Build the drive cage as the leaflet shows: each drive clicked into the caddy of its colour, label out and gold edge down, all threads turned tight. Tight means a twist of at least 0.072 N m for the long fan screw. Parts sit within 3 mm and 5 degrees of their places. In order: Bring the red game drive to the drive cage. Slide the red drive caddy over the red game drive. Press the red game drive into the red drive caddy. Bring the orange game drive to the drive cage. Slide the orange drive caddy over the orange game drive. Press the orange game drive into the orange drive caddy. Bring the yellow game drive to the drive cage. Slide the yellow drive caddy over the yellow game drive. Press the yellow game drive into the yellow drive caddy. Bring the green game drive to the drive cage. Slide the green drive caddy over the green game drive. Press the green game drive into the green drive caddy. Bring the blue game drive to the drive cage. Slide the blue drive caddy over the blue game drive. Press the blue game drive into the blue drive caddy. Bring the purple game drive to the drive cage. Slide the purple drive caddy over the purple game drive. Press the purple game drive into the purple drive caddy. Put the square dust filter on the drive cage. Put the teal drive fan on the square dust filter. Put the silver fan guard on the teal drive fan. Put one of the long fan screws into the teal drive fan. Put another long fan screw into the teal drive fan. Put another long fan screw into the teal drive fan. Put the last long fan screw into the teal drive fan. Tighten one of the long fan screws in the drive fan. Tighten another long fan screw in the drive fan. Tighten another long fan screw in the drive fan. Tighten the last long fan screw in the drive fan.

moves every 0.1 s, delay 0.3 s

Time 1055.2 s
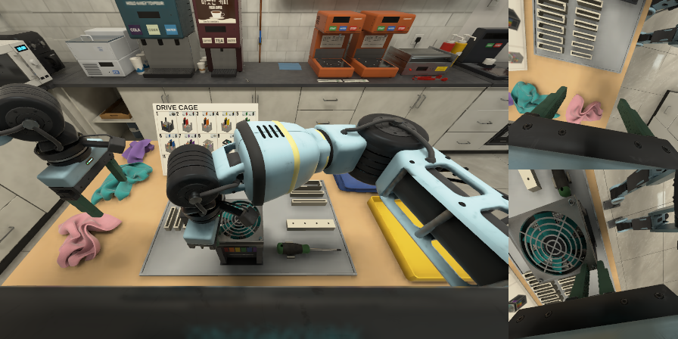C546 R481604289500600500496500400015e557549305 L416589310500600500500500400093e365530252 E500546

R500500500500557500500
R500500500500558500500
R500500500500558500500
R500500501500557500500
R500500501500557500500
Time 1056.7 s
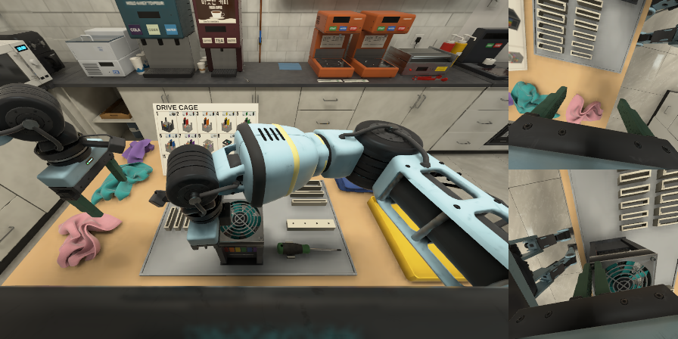C546 R481604289500600500513500599007e557553305 L416589309500600500500500400093e365530252 E500546

R501500500500558500500
R501500500500557500500
R501500500500557500500
R500500500499557500500
R500500500499557500500
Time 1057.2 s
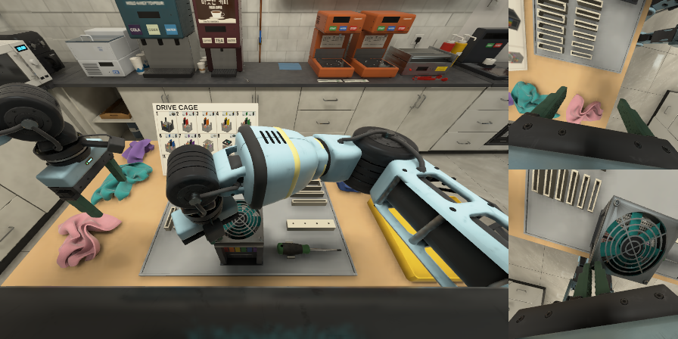C546 R481604289500600500594500534007e557555305 L416589309500600500500500400093e365530252 E500546

R500500500500558500500
R500500500500558500500
R500500500500553500500
R500500500500533500500
R500500500500508500510
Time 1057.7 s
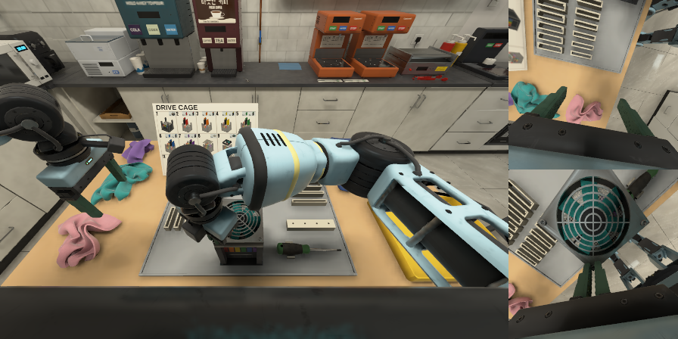C546 R481604289500600500573500431007e556558305 L416589309500600500500500400093e365530252 E500546

R500500500500477500508
R500500500500453500500
R500500500500444500500
R500500500500443500500
R500500500500443500500
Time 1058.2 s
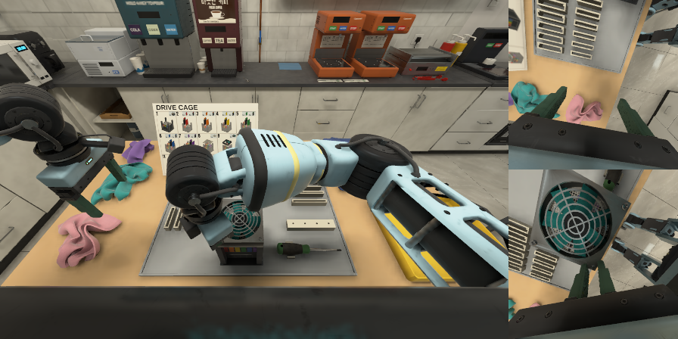C546 R481604289500600500577500437015e556558305 L416589309500600500500500400093e365530252 E500546

R500500500500443500500
R500500500500443500500
R500500500500442500500
R500500500501442500500
R500500500501443500500
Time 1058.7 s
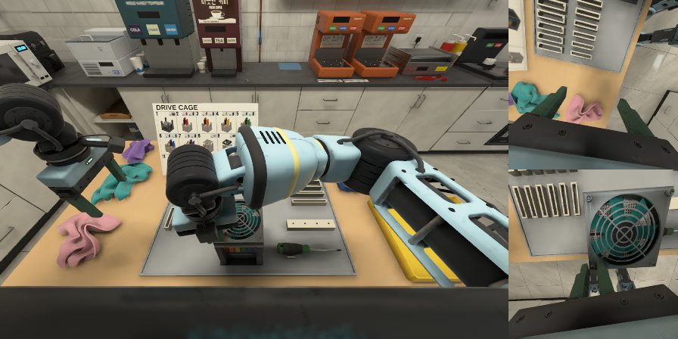C546 R481604289500600500587500550015e556555305 L416589309500600500500500400093e365530252 E500546

R500500500500443500500
R500499500500442500500
R500499500500442500500
R500500500500443500500
R500501500500443500500
